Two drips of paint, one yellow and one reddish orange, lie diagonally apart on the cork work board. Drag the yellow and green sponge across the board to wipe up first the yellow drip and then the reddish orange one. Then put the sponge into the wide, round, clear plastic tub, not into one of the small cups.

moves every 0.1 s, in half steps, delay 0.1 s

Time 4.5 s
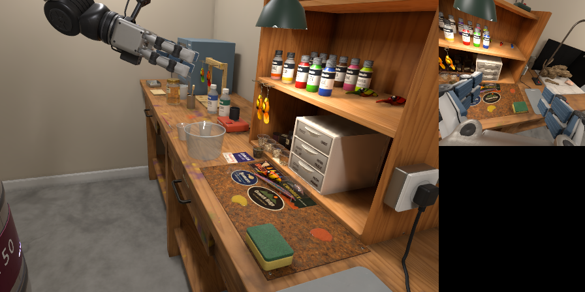C523 R488517401594534497500491400120e410429359

hold
R500506500
R500520500e500518500
R500536500e500536500
R500550500e501548501
R500552500e503548506
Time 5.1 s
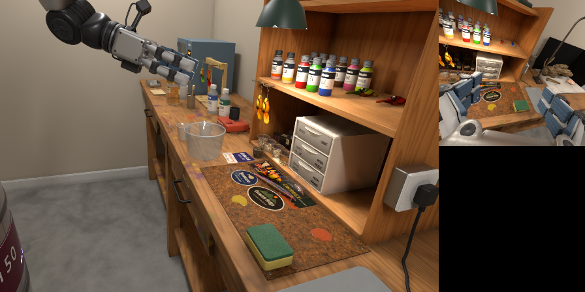C523 R488524402594534497500491400120e410435360

R500550500e501546504
R500542500e500544500
R500530500e496538490
R500516500e496524490
hold
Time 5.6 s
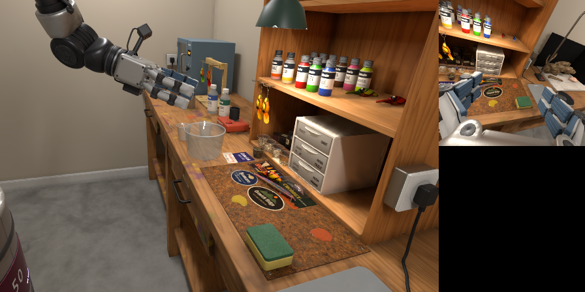C523 R488533401594534497500491400120e410444360

hold
hold
hold
hold
R509510492501508504497
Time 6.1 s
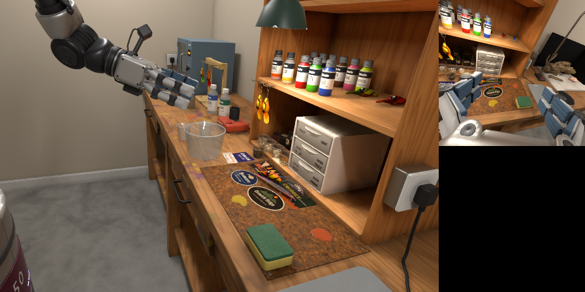C523 R488533402594534497500491400120e410445359

R520518483503516509494
R531528475506524511500
R539532468507528516495
R540536466510532518500
R541538465513534519496
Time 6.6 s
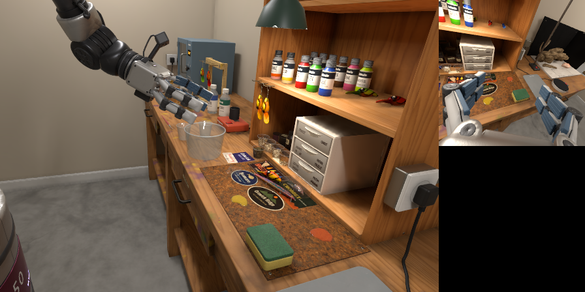C523 R496540395587545480480495402111e416448362

R541540465513532519500
R541538465514532517496
R541538465515532516500
R540540466515532516497
R540540466517532517500
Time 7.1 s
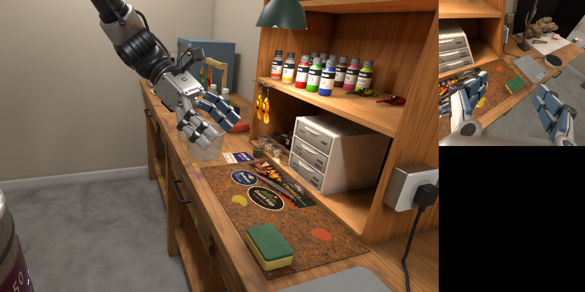C523 R506550386570561463452502412102e427453363

R539540468518530516497
R540542466520530514500
R539542468520530514496
R539544468522530514500
R537544469522530514496
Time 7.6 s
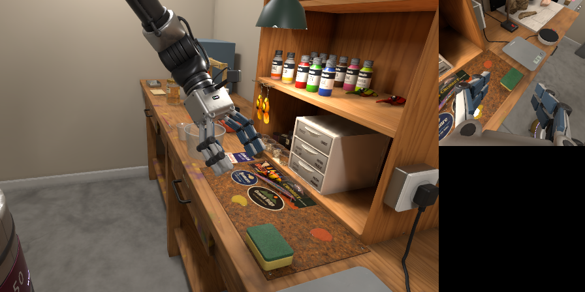C523 R517562377549576458429508430096e439459362

R536546468523528512500
R537550469523528512497
R534554469524528513500
R533554471524528513497
R529552475524526510500
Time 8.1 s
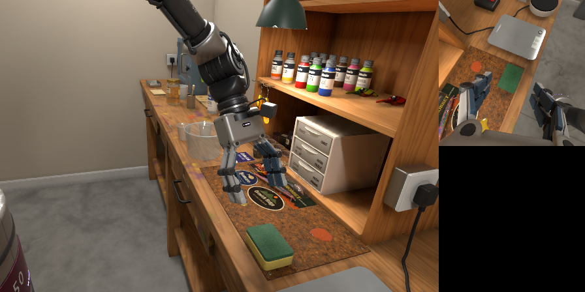C523 R525573370531588464414510450089e449465358

R521550479520522509496
R514540486515516507500
R509530489511512506500
R506514494507506501500
R500506497
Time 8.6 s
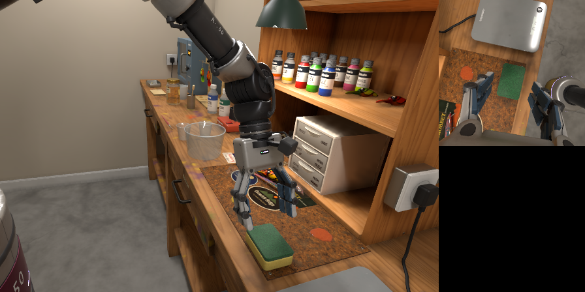C523 R529584366520594473406510467084e459473353

hold
hold
hold
hold
hold
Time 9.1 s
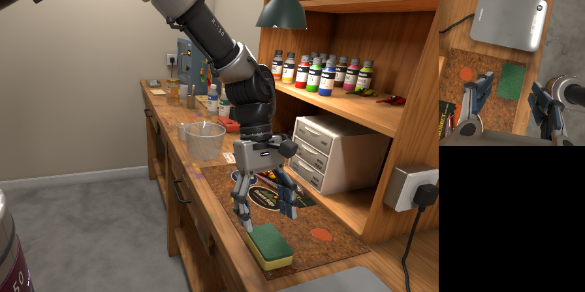C523 R529584366520594474406511467084e459473353

R504518496
R507536490
R510552487
R511552486500500500491
R509544489
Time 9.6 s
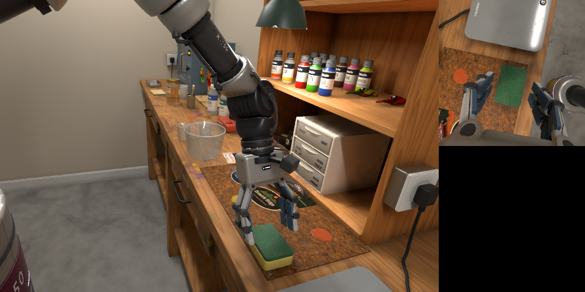C523 R531592364520594473406510467084e462477353

R506532492
R504516496
hold
hold
R500500500500500500469
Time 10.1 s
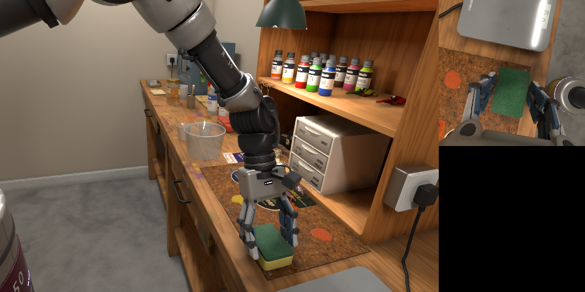C523 R532597362520594474406510467075e465481353

hold
hold
hold
hold
hold
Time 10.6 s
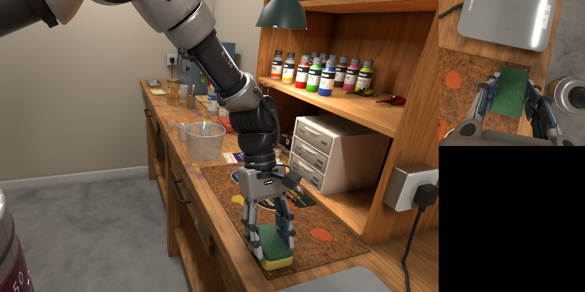C523 R532597362520594474406511467053e465481353

hold
hold
hold
R499504499500500500497
hold
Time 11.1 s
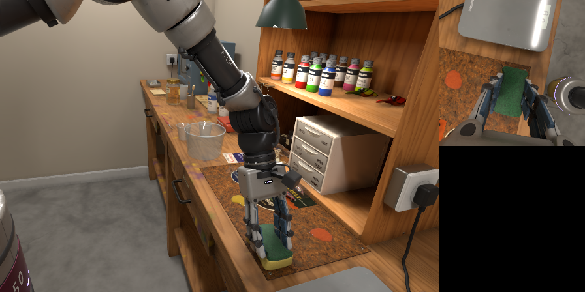C523 R532597362520594474406511467046e464481353

hold
hold
hold
hold
R496506513500496500500
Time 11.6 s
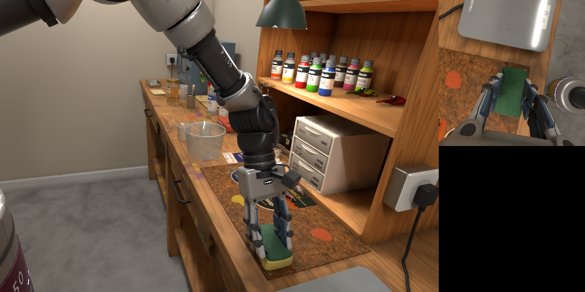C523 R532597362520594474406511467046e464481353

R493506530500492500500
R487506549499486501500
R484506566500482500500
R481506575501480501500
R479504576501478501500
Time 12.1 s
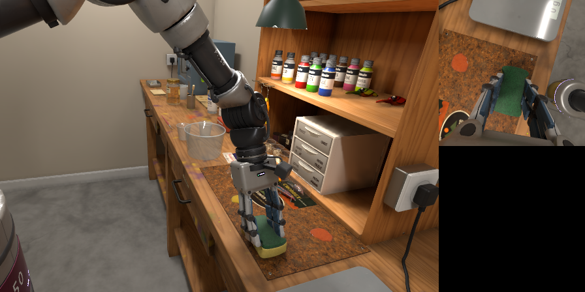C523 R530597372523594475410511457046e462482357

R479504573501480501500
R481504569501482501500
R484506563501482501500
R485506559501482501500
R484504558500484500500
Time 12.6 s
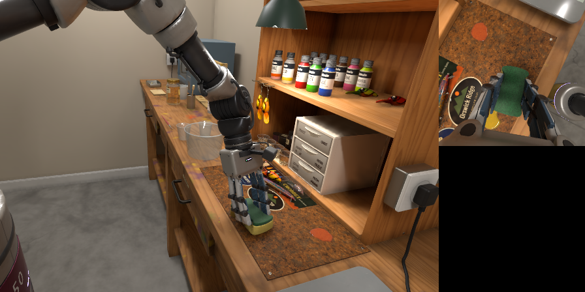C523 R525597390527594479419510442046e458483367

R484504558500484500500
R484504558503484500500
R485504556503484500500
R485504556501484501500
R487506555501486501500
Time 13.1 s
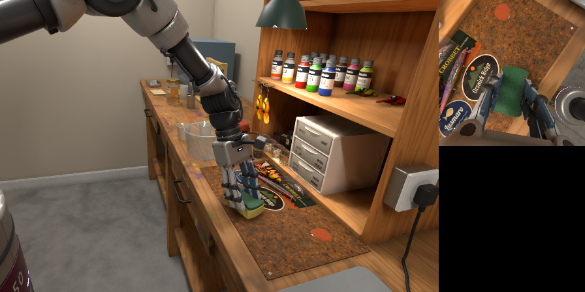C523 R522597402529594483427511432046e455485371

R488504548501488501500
R491502537501490501500
R497492523
R504478513
R520466500501498499500
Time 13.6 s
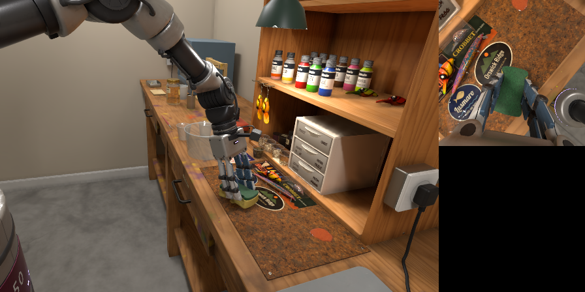C523 R520595412530594485433510427046e453487375

R536466485501496499500
R557476467500496500500
R571490455500496500500
R583500444500496500500
R588502441500494500500
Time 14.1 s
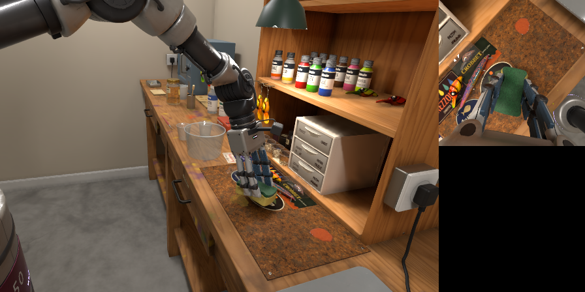C523 R533590404531594487435510425045e457487370

R585504441500494500500
R577506450
R560510461501498499500
R543512475
R524508485499498499500
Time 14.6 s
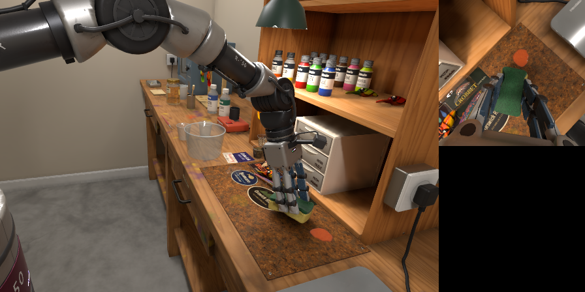C523 R552592391530594488437510423045e467497362

hold
hold
hold
hold
R506514494
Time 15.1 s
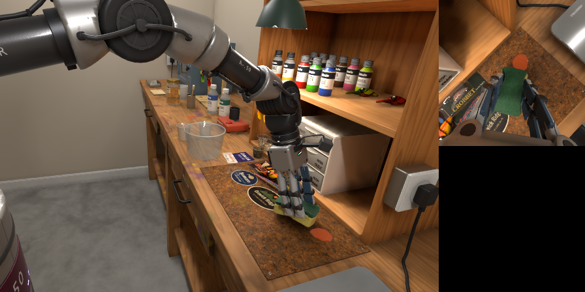C523 R554593390531594488438510422045e468499361

R511528489
R519530482
R523520478
R527510471
R530510465
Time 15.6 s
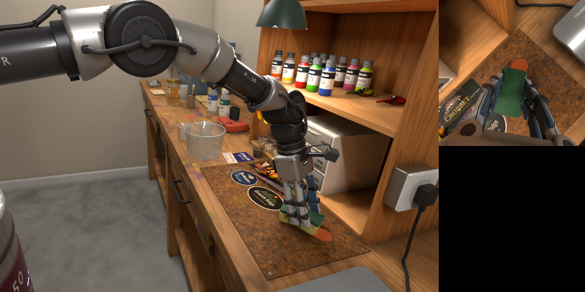C523 R558597387531594488438510422046e470504360

R534508461500500500500
R534506461
R534506461
R534506464
R529506469
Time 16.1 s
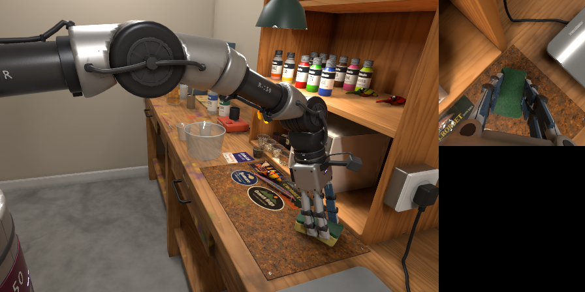C523 R566597378531594489438511422046e474510355

R520506475
R510506485
hold
hold
R496488504
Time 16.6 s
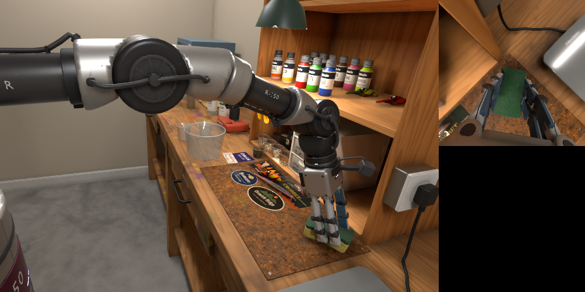C523 R569597374531594489438511422046e476515352

R489470517
R476456535500492500500
R463452553500482500500
R451456570500470500500
R445464579497464500500
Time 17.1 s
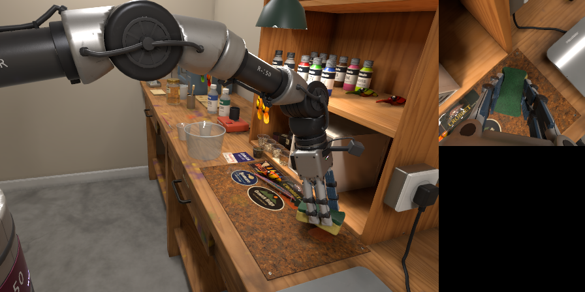C523 R562587385533594492448511415045e471500356

R443474581499462501500
R441478586500460500500
R440482584500460500500
R440482584500462500500
R441480586500462500500
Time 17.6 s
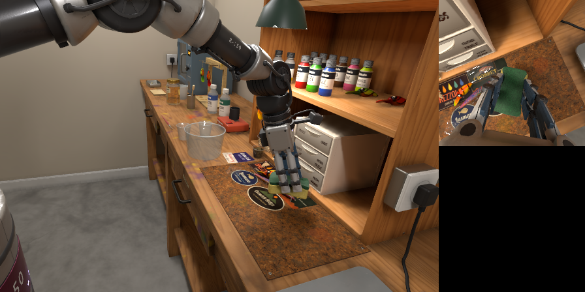C523 R549582404534594502477510403045e464490362

R443480584500460500500
R441478586500460500500
R440478584501460501500
R441474583501460501500
R443474581500462500500
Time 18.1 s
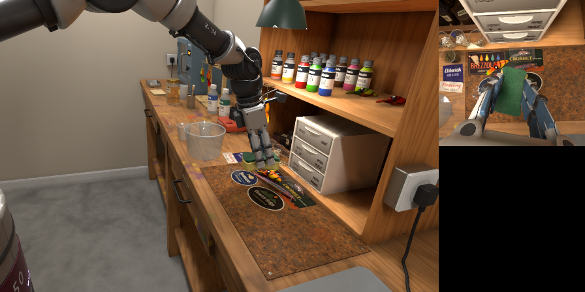C523 R534577426532594513512510401045e456484369

R443472584500466497500
R438474588500468497500
R437476590500470497500
R435480591499474496500
R437486590499476496500
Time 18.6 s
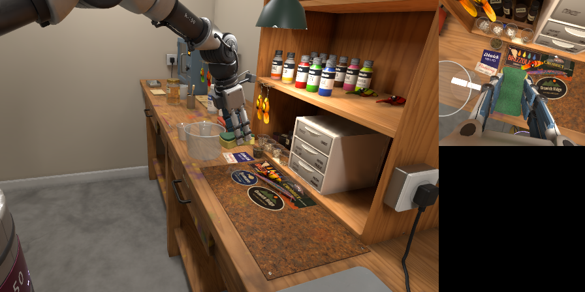C523 R518570449529593522540509409045e448482377

R435488591499476496500
R435490594500474494500
R437494593499476493500
R441498586499478493500
R447500574499480496500
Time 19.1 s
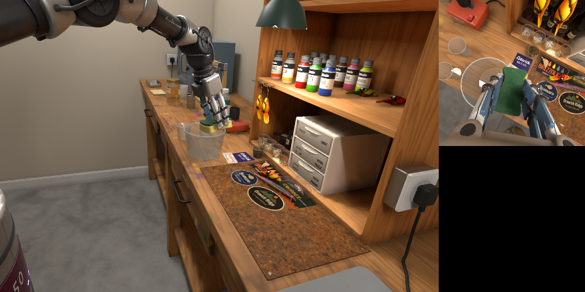C523 R500567474529592526561504421045e438492390

R457500559500484497500
R470500544501488499500
R484500524501494499500
R496500507
hold
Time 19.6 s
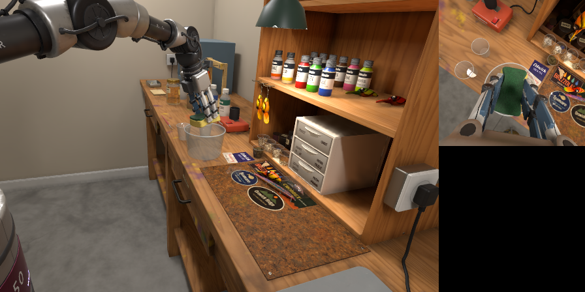C523 R493568484528592528568502426045e436500394

hold
hold
R501524501
R501550501
R500578500
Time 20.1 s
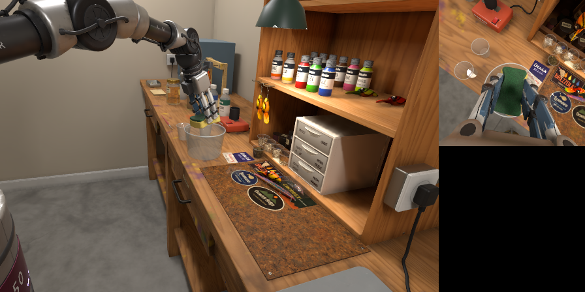C523 R493570484528592529568503426045e436500394

R500586500
R499592499
R500582500
R500562500
R500542500
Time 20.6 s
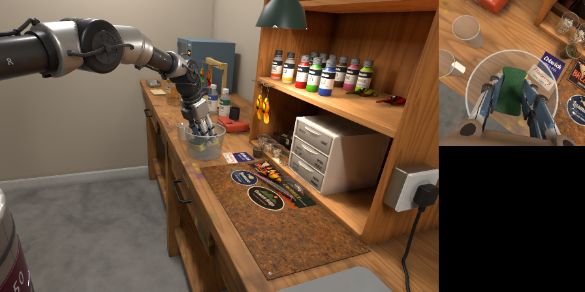C523 R493593484528592529568503426045e437512396

R500520500
hold
hold
hold
hold
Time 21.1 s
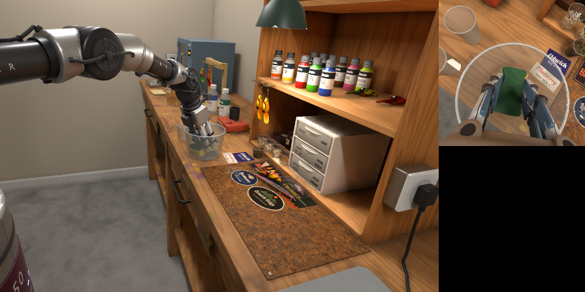C523 R493595484528592529568503426046e437514397

R500502500500500500523
hold
hold
hold
hold
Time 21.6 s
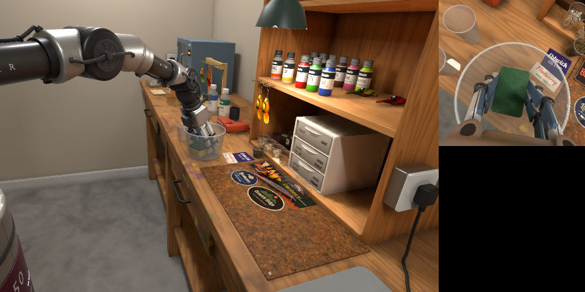C523 R493596484528592529568503426066e437514397

hold
R500490500
R497472497
R494450494
R493432493
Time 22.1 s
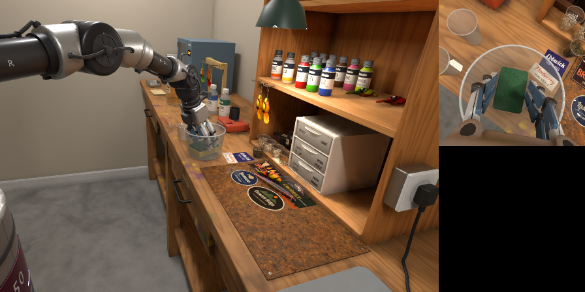C523 R493592484528592529568503426069e437512396

R492418491
R490412490499500501500
R486416480499498504500
R479426470498498510500
R474442456498500513523
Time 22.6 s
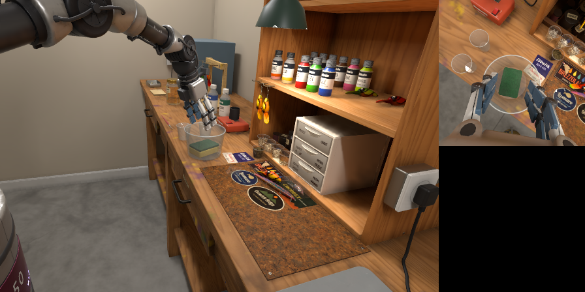C523 R490572480526592529568504427069e435494393

R469458449498500513500
R469474449500500511500
R475482457500500508500
R483488472500500506500
hold
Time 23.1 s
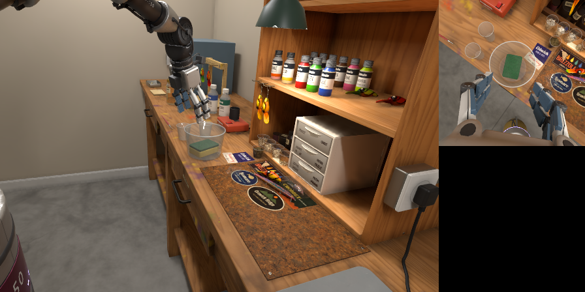C523 R483562468518594530568510427092e432474383

R499500499
R500502500499500501500
hold
hold
hold
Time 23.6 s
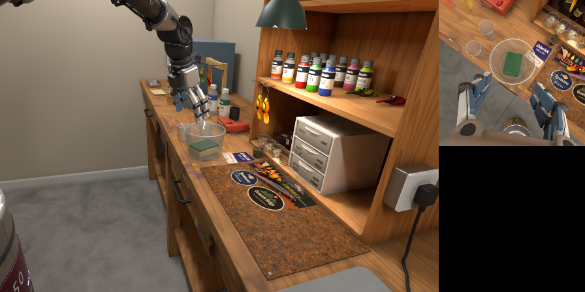C523 R482562468517594529567511427092e432474383

hold
hold
hold
hold
hold
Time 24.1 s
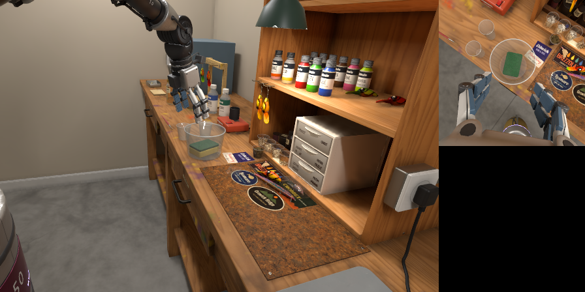C523 R482562468517594529567511427092e432474383

hold
hold
hold
hold
hold
